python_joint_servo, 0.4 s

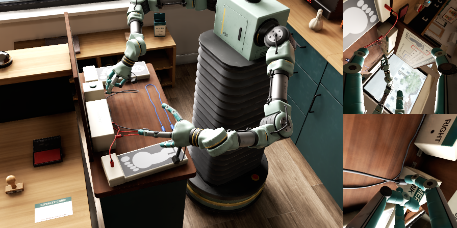R joints 81 40 -102 103 61 -73 118, 616 -195 46, 60 2 -80, 77 -31 56, 31, tips 0 28 102, 18 10 146, -19 10 146. L joints 50 48 -26 73 -86 80 -20, 630 285 231, 44 -85 -28, 86 30 42, 142, tips 0 82 147, 71 -41 147, -71 -41 147. Torso joints 408. Base. Camera 1048 1059 1122, -38 -62 -68, -87 50 3
right.servo_j([1.413, 0.701, -1.783, 1.804, 1.071, -1.267, 2.064])
right.gripper.move(0.031)
right.move_thumb(0.000, 0.028, 0.102)
right.move_index(0.018, 0.010, 0.146)
right.move_middle(-0.019, 0.010, 0.146)
left.servo_j([0.865, 0.834, -0.454, 1.270, -1.507, 1.401, -0.353])
left.gripper.move(0.142)
left.move_thumb(0.000, 0.082, 0.147)
left.move_index(0.071, -0.041, 0.147)
left.move_middle(-0.071, -0.041, 0.147)
torso.move(0.408)
base.move(0.000, 0.000, 0.000)

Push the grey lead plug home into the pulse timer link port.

right.servo_j([1.409, 0.698, -1.809, 1.858, 1.044, -1.300, 2.140])
right.move_middle(-0.019, 0.009, 0.146)
left.servo_j([0.865, 0.834, -0.454, 1.269, -1.507, 1.400, -0.354])
